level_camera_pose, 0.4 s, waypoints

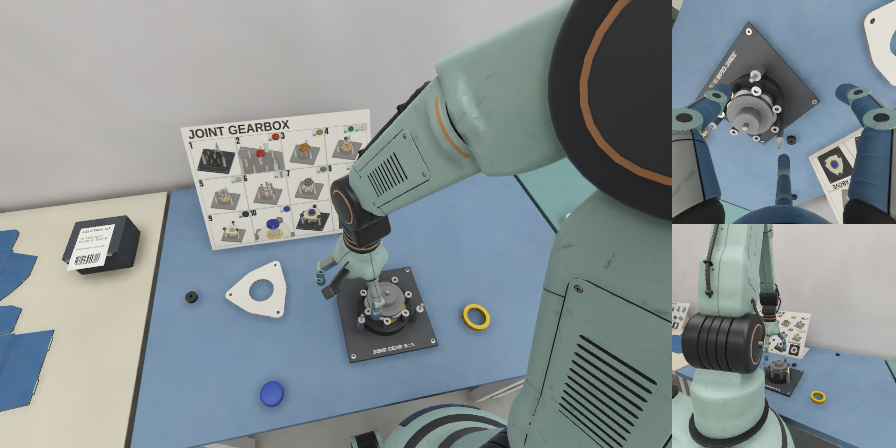R 42 576 288, 1 100 -1, -44 1 90, 125, tips 0 -71 147, 61 35 147, -61 35 147. Base. Camera 700, 0 80 60, 100 0 0
R511644322501600499456501590125t500500500i500500500m500500500 B500500500

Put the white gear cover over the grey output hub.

R474658328501600500498500600127t500499500i501500500m499500500
